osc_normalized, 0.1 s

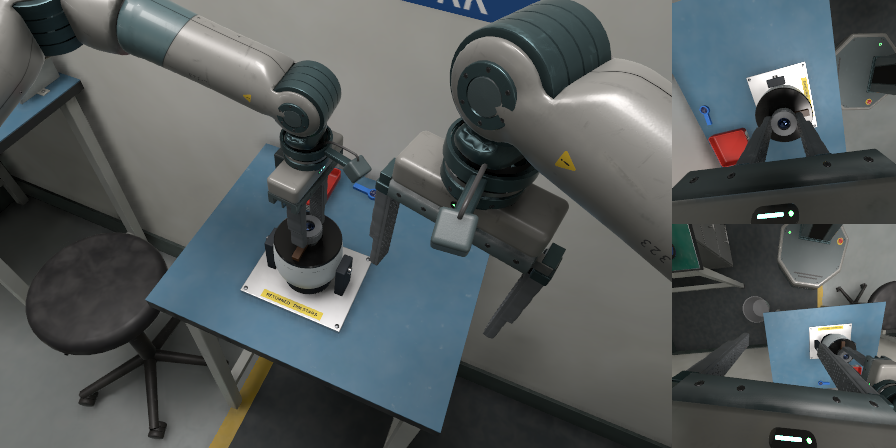R 504 -161 346, 0 0 -100, 0 100 0, 128. L 587 80 157, 0 0 -100, -99 -13 0, 45. Base. Camera 240 -208 766, 50 34 -80, 60 -80 4

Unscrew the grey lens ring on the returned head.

[0.000, 0.000, 0.000, 0.000, 0.000, 0.000, -1.00, -0.002, 0.000, 0.000, 0.000, 0.000, 0.342, 0.45, 0.000, 0.000, 0.000]
